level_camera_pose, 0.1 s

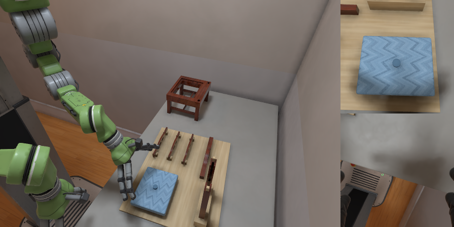R -285 606 263, 1 100 1, -5 1 -100, 126, tips 18 -74 147, 18 74 147, -18 74 147, -18 -74 147. L -84 612 417, 56 81 -18, -31 0 -95, 126, tips 18 101 127, 18 -102 129, -18 -102 129, -18 102 129. Base. Camera 735, 0 64 77, 100 0 0
R429651316501600501495501400126t500500500i500500500m500500500r500500500 L479653354556581482469500405126t500500500i500500500m500500500r500500500 B500500500

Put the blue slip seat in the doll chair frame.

R429652316 L481655353549586484469500405126
